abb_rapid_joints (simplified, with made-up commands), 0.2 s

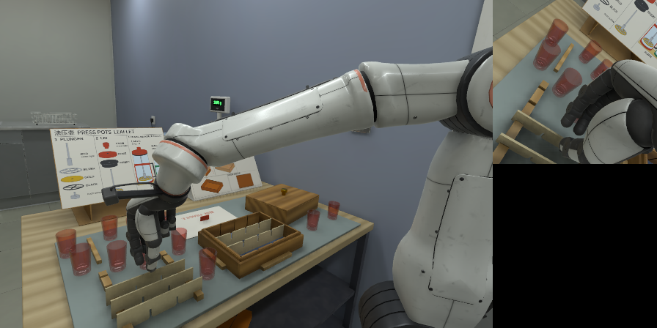R joints -33 -11 123 -44 48 41, 501 219 936, 0 -1 -100, 100 -2 0, 13, tips 21 49 177, 34 83 178, 8 83 178, -14 57 94, -31 55 85. Torso joints 370. Base. Camera 4 405 1278, 71 -66 -23, -67 -74 6
MoveAbsJ [-33.2,-10.8,122.7,-44.1,47.7,41.0], v10, fine, tool0;
g_MoveTo 13.0;
Set_thumb [21.0,49.2,176.8];
Set_index [33.8,83.4,178.2];
Set_middle [8.5,83.5,178.2];
Set_ring [-13.8,56.6,94.0];
Set_little [-30.5,55.1,84.9];
Set_torso [370.1];
Set_base [0.0,0.0,0.0];

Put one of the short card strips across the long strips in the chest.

MoveAbsJ [-32.8,-10.9,123.6,-43.8,46.3,41.7], v30, fine, tool0;
Set_thumb [21.0,48.9,176.8];
Set_index [33.8,83.4,178.1];
Set_middle [8.4,83.5,178.1];
Set_ring [-13.9,57.1,93.5];
Set_little [-30.1,55.6,84.4];
Set_base [0.0,-0.2,0.0];
